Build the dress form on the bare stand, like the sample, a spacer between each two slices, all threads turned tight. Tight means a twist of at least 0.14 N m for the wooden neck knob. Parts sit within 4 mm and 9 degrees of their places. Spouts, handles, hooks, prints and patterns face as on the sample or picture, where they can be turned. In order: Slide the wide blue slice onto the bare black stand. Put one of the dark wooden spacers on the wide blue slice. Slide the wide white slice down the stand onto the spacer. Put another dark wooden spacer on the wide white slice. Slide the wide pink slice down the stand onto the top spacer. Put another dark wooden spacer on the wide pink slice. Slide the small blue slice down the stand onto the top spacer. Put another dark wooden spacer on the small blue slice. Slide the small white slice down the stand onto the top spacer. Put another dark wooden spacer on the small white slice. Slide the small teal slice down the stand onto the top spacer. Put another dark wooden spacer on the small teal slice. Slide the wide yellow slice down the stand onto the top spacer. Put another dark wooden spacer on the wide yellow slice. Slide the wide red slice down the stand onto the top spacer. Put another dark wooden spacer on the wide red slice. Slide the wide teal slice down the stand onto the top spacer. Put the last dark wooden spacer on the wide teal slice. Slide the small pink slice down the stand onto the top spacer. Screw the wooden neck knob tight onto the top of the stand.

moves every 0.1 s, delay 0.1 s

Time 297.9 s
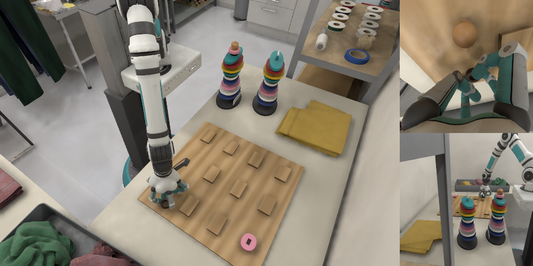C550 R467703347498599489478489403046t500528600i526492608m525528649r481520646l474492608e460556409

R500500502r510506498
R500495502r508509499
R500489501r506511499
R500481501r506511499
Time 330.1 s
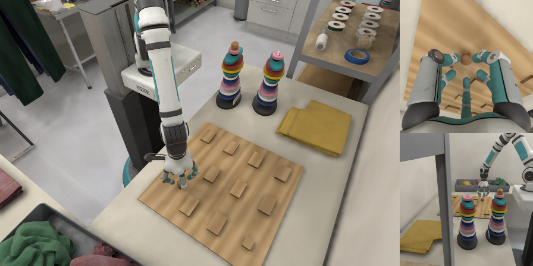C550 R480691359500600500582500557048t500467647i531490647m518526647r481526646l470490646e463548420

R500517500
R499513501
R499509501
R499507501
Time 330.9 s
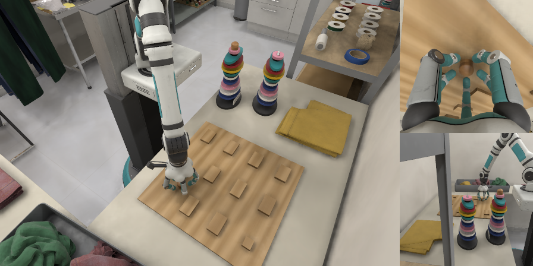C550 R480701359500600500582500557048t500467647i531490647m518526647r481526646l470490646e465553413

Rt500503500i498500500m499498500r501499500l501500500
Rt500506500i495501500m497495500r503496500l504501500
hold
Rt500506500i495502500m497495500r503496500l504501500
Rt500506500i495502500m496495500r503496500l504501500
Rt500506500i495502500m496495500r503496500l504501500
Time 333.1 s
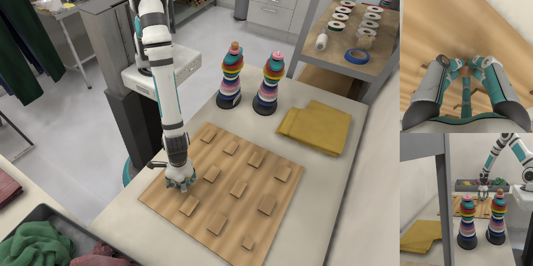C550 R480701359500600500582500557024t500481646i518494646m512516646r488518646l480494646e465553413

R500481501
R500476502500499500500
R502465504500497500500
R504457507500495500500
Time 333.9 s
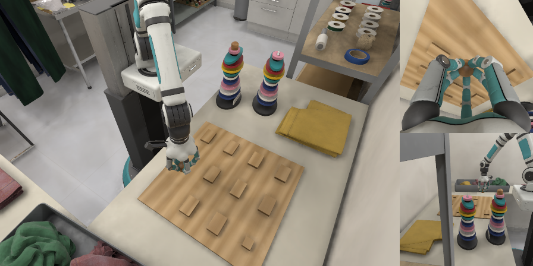C550 R483673364500600499574500568024t500481646i518494646m512516646r488518646l480494646e461539434

R516464523500482500500
R518467524500482500500
R519469526501482500500
R519470527501482500500
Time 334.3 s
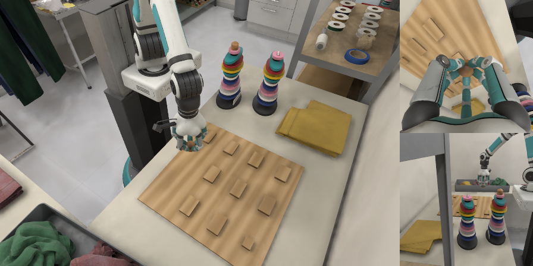C550 R491656374500600499553501585024t500481646i518494646m511516647r487517646l480493646e458534450

R520472528501482500500
R521473528500482500500
R523475529500482500500
R523477530501482499500
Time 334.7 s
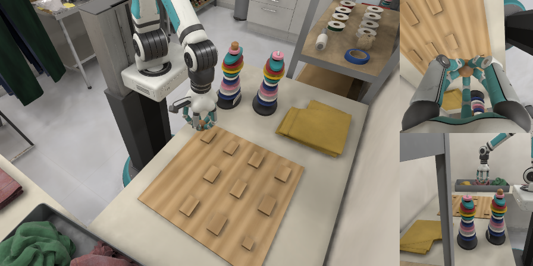C550 R500644386499600499527501596024t500481646i518494646m511516647r487517646l480493646e454531463

R523478530501482499500
R524479530501482500500
R525480530501483500500
R525481531501483500500
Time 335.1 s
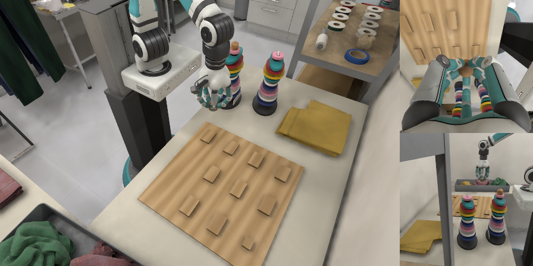C550 R511634400500600499499501600024t500481646i518494646m511516647r487517646l480493646e449531470

R526482531501482499500i474507482m481477480l527510481
R527483531501482499500
R526484531501482500500
R527485531500482500500
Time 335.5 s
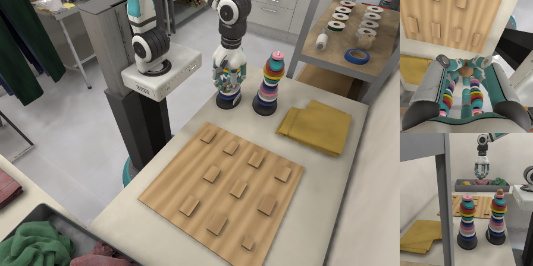C550 R523626414500600500472500596024t500481646i518494646m511516647r487517646l480494646e446531473

R527486531500482499500
R527487531501482499500
R528488531501482500500
R528488531501482500500
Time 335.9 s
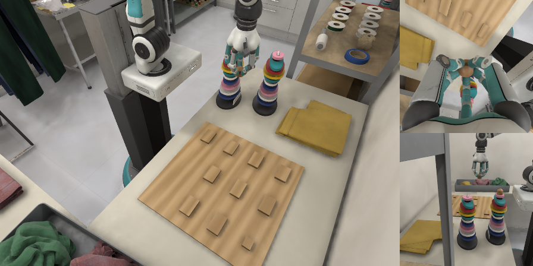C550 R535620428500600499447501585024t500481646i518494646m511516647r487517646l480494646e447531471

R528489532501483500500
R528490532501483499500
R529491532501482499500
R529492531501482499500
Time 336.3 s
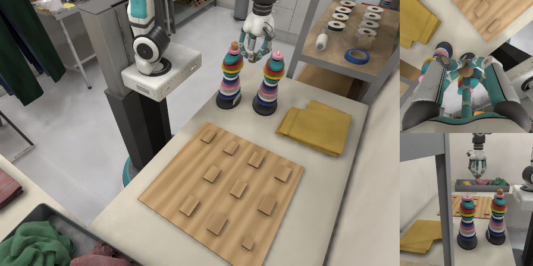C550 R549615443499600499426500567024t500481646i518494646m511516647r487517646l480493646e453531469

R529494531500482500500
R529495532500482500500
R531496533501483499500
R532499533501483499500
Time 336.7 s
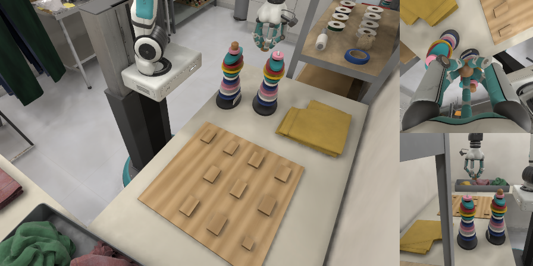C550 R562613457499600499410500544024t500481646i518494646m511516647r487517646l480493646e463532468

R533505533501485500500
R532511532501489500500
R526518525500493499500
R517522515500496499500
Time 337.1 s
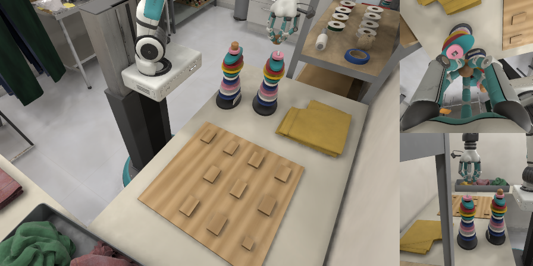C550 R578615472499600500403499523024t500481646i518494646m511516647r487517646l480493646e478535470

R507520507
R501514502
R498507500
hold
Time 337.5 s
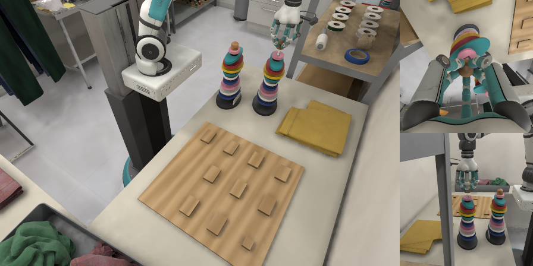C550 R583624477499600500402500519024t500481646i518494646m511516647r487517646l480493646e484538471

hold
hold
Rm480478481l527511481
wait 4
R498499499
hold
R498498499
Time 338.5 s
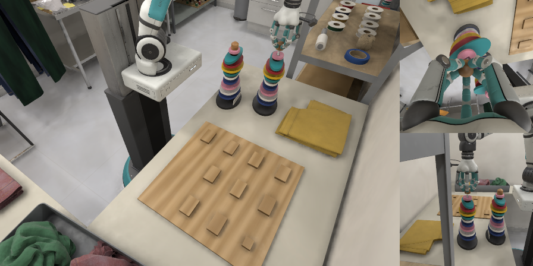C550 R583624476500600500402500519024t500481646i518494646m511516647r487518646l480494646e484538471

hold
hold
R499502498
R499505498
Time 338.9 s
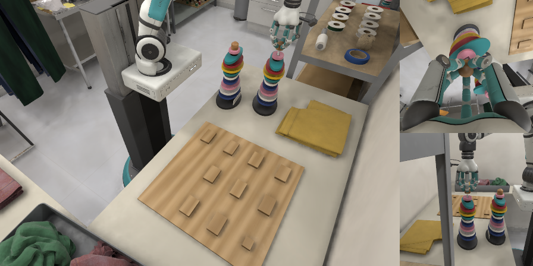C550 R583624476500600500402500519024t500481646i518494646m511516647r487518646l480494646e484538471

R499506498
R499506499
R498506500
R498506500
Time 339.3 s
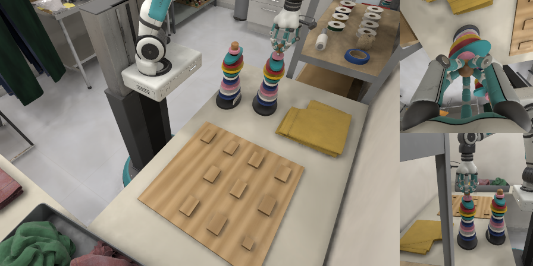C550 R583627476500600500402500519024t500481646i518494646m511516647r487518646l480494646e484538471

hold
Rt500520489i474507483l527511480
R498506500
hold
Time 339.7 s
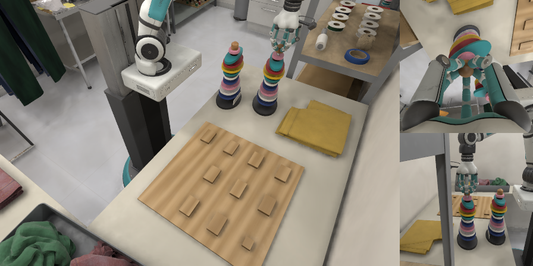C550 R583627476500600500402500519024t500481646i518494646m511516647r487518646l480494646e485538471

R498506500500502500500t500519490i476507485m482479483r516476483l526511482
R498506500500513500500t500516492i479506488m483481486r514479486l523510485
R498506500500525500500t500515493i482505490m485483488r513481488l521509487
R498506500500538501500t500514493i483505491m485485489r511482489l519508488
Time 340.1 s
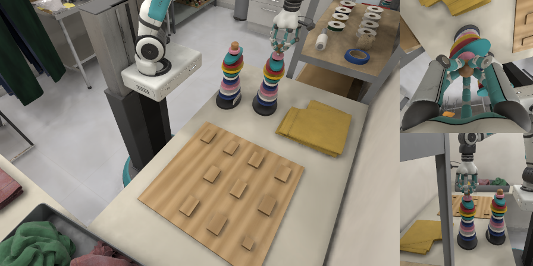C550 R583627476500600500405500532025t500481646i518494646m511517647r488518646l480494646e484538471

R499501500500547500500t500512494i485504492m486486489r511483490l518508489
R499500500500551499500m486486490r510484490l517507490
R499500500500551499500t500511494i486504492m487487490l516507490
R499500500500551500500t500511495r509484491
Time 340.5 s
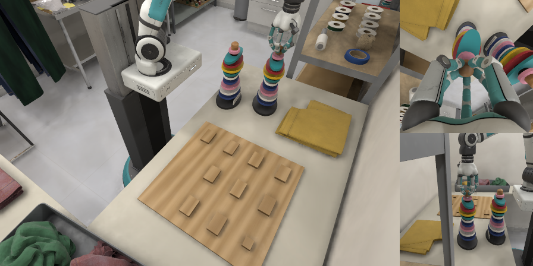C550 R583629476500600500449500586025t500480647i519494646m512517647r488518647l480494646e485538471

R500500500500552500500i487503493m487487491r509485491l516506491
R500500500500552499500
R499500500500552499500t500511495
R500500500500552500500i487504493m487488491
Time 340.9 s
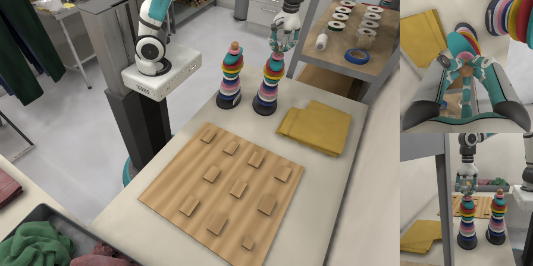C550 R582629476500600500525500597025t500480647i519494647m512517647r488518646l480494646e485538471

R500500500500551500500
R499500499500551499500
R499500499500552499500
R499500499500552500500
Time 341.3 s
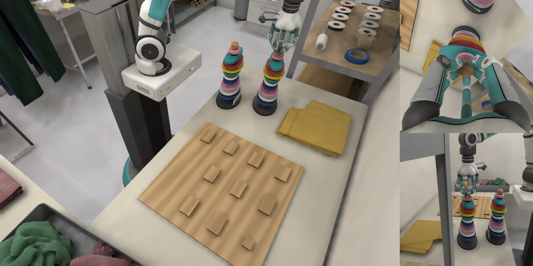C550 R582629476500600500586500551025t500480647i519494647m512517647r488518646l480494646e484538471

R499500499500551500500
R499500499500551500500
R499500499500552500500
R499500499500552500500
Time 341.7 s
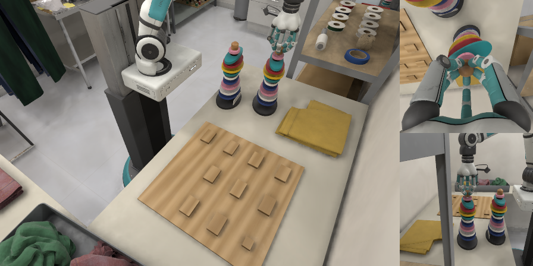C550 R583629476500600500597500476025t500480647i519494647m512517647r488518646l480494646e484538471

R499500499499551500500
R498501499499551500500r508485492l515506491
R498501499500552500500
R498500499500552500500
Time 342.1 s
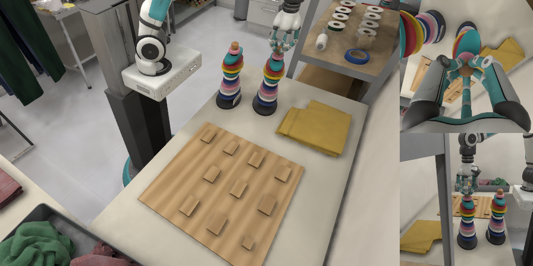C550 R583629476500600500552500415025t500480647i519494646m512517647r488518646l480494646e485538471

R498500499500552500500
R498501499500552500500
R497501499500551500500
R497500499500551500500
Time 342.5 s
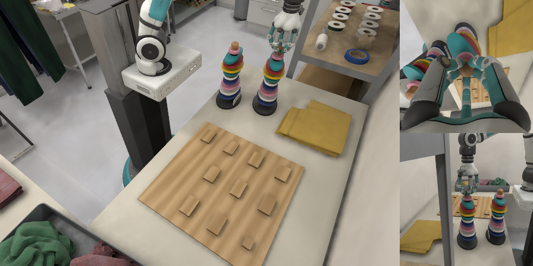C550 R583629476500600500476500403025t500480647i519494646m512517647r487518647l479494646e485538471

R497501500500552500500
R497501500500552501500
R497500500500545501500
R497500500500535500500
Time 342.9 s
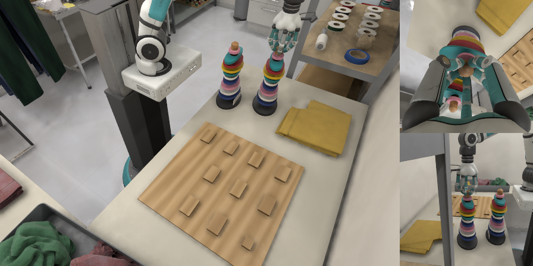C550 R583629476500600500415500447025t500480647i519494646m512517647r487518647l479494646e484538471

R497500500500522500500
R498500500500509500500
hold
Rt500511494i487505493l515505491
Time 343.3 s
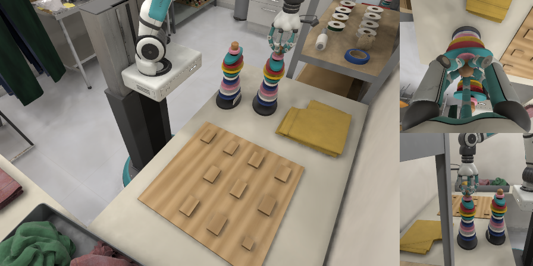C550 R583629476500600500404500472025t500480647i519494646m512517647r487518647l479494646e484538471

Rt500510495i489505494m489489493r507487493l514505493
Rt500505498i495502498m495495497r503494497l506502497
Rt500500501i500499500m501500500r501500500l500501500
Rt500499500r500501500l499500500
Ri501499500m500501500
Rt500499499r499500499l499500499
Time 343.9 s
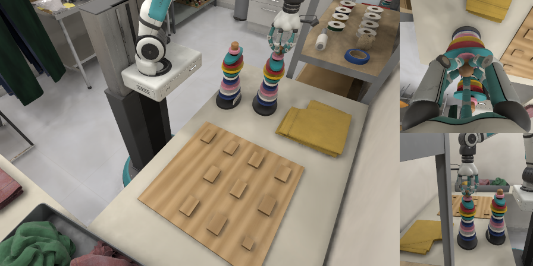C550 R583629476500600500404500472029t500478648i520493647m513518647r487519647l478493646e484538471

Rt500498499i502500499m500502499r499501499l498500499
R498500500t500494499i505499499m503505499r496504499l495498499
Ri506498499r497504500l495498500
Rt500497500i504499500m502503500r498502501l496498501
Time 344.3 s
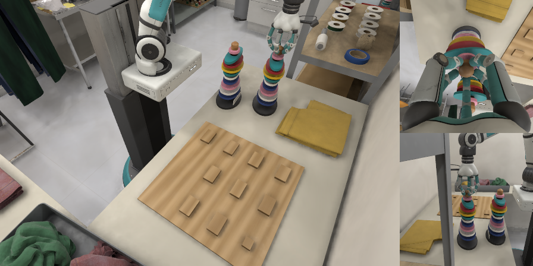C550 R583629476500600500404500471035t500475646i523493646m514521647r485521646l475492645e484538471

Rm501500500l499500501
R498498500500491500500r501499500l501500501
R498498500500479500500i499500501l502501501
R498499500500466500500i499500500
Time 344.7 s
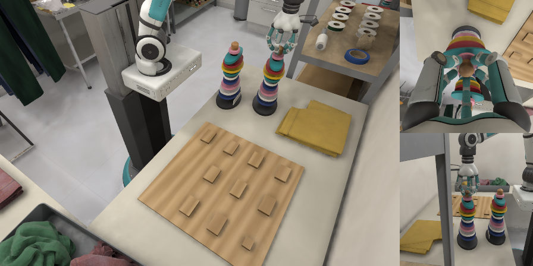C550 R583629476500600500408500462038t500473647i526492646m516522647r484522647l473491646e484538471

R499499500500455500500l501500500
R499499499500450500500
R498499499500449500500
R498499500500449500500
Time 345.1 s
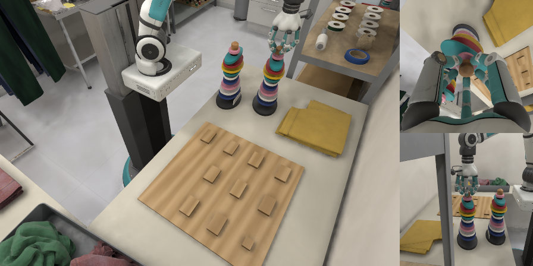C550 R583629476500600500453500412038t500473647i525492646m516522647r484522646l475492647e485538471

R499499500500449500500
R499499500500449500500
R498499499500449500500
R498499499500449500500
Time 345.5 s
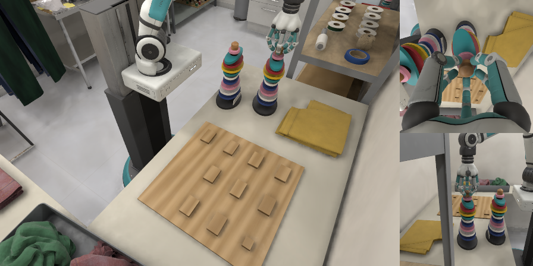C550 R583629476500600500529500404038t500473647i525492646m516522647r484522646l475492647e485538471

R498499500500449500500
R499499500500449500500
R499499500500449500500
R498499500500449501500
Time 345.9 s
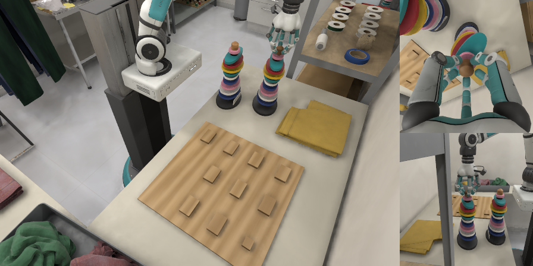C550 R583629476500600500588499452038t500473647i525492646m516522647r484522646l475492647e484538471

R498499500500449501500
R499499500500449500500
R499499499500449500500
R498499499500449500500
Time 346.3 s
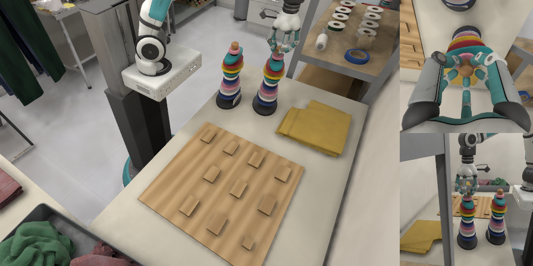C550 R583629476500600500596500528038t500473647i525492646m516522647r484522646l475492647e485538471

R498499500500449500500
R498498500500449500500
R499498500500449500500
R499499500500449500500
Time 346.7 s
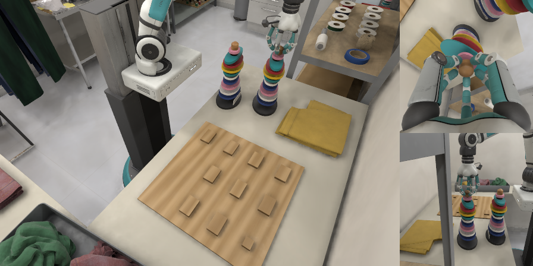C550 R583629476500600500548500588038t500473647i525492646m516522647r484522646l475492647e485538471

R498500499500449500500
R498499499500449500500
R498498500500449500500
R498499500500449500500
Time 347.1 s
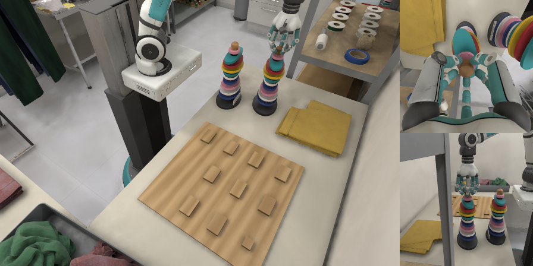C550 R583629476500600500472500596038t500473647i525492646m516522647r484522646l475492647e485538471

R499499500500449500500
R499499500500449500500
R498499500500453500500
R498499499500462500500
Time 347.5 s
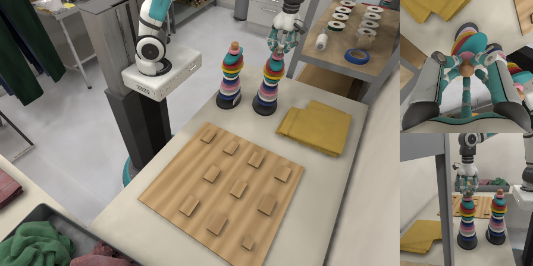C550 R583629476500600500413500549038t500473647i525492646m516522647r484522646l475492647e485538471

R498499499500474500500
R499499500501488500500
hold
hold
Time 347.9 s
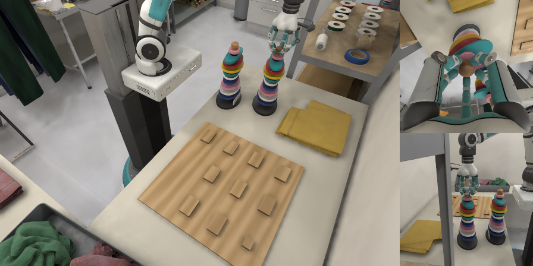C550 R583629476500600500402500519038t500473647i525492646m516522647r484522646l475492647e485538471

R498499499
hold
Rt500501500i499500500m499499500r500499500l501500500
Rt500505500i496501500m497496500r502496500l505502500
hold
Rt500505500i496501500m497496500r503496500l505502500
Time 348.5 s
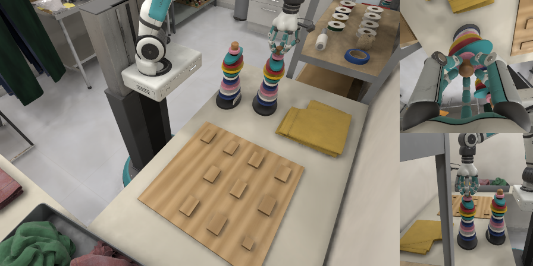C550 R583629476500600500402500519036t500474647i524492646m515521647r485521646l476492647e485538471

Rt500505500i496502500m497496500r503496500l505502500
Rt500501500i496502500m498498500r503496500l501500500
Rt500502498i497501498m498497498r502497498l504501498
Rt500506496i492502495m494492494r505493495l510503494
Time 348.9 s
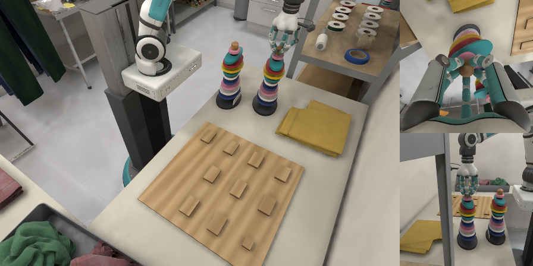C550 R583629476500600500402500519028t500478647i521493647m513518648r487518647l479493648e485538471

Rt500511494i487504492m491488492r508489492l515505491
Rt500511495i486505492m491488492r509488492l516505491
R498498500500501500500l515505492
R498498500500511500500
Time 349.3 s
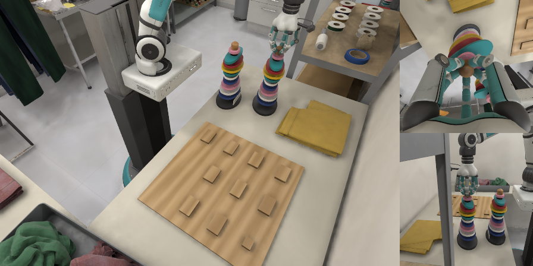C550 R583629476500600500402500520026t500479646i520493646m513517646r488517646l480494646e485538471

R498498500500524500500
R498498500499537500500
R498498500499546500500
R498498500500550499500
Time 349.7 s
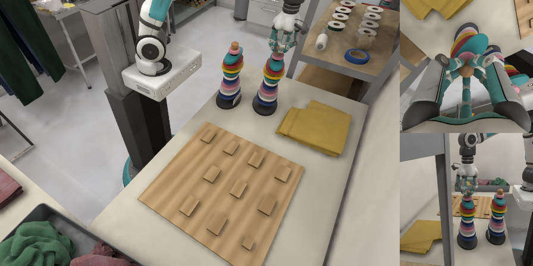C550 R583629476500600500419500559026t500479646i520493646m513517646r488517646l480494646e485538471

R498498500500551499500
R498498500500551500500
R498498500500551500500
R498498500500551500500
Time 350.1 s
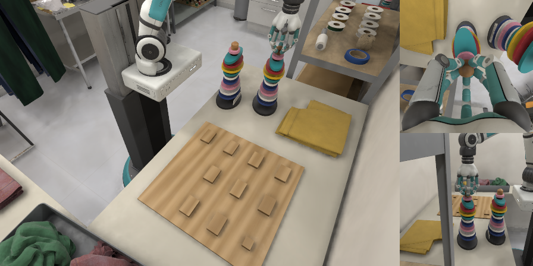C550 R583629476500600500484500599026t500479646i520493646m513517646r488517646l480494646e484538471

R498498500500551500500
R498498500500552500500
R498498500500552500500
R498498500500551500500
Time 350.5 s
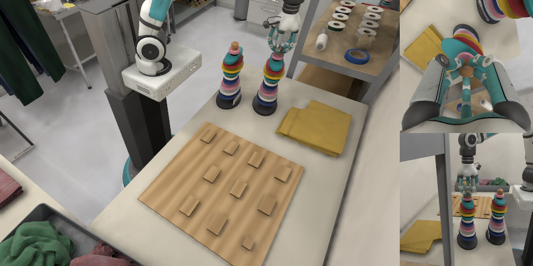C550 R583629476500600500559500581026t500479646i520493646m513517646r488517646l480494646e485538471

R498498500500551500500
R498498500500551499500
R498498500500551499500
R498498500500551500500
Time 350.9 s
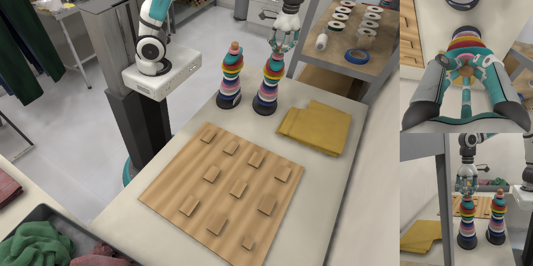C550 R583629476500600500599500516026t500479646i520493646m513517646r488517646l480494646e484538471

R499498500500551500500
R499498500500551500500
R498498500500551499500
R498498499500551499500l515503492
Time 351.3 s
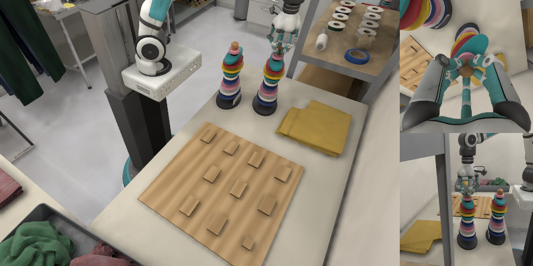C550 R583630476500600500581500442026t500479646i520493646m513517646r488517646l480494646e485538471

R498498499500551500500
R499498500500551500500
R498498500500551499500m490488493r507488493
R498498500500551499500
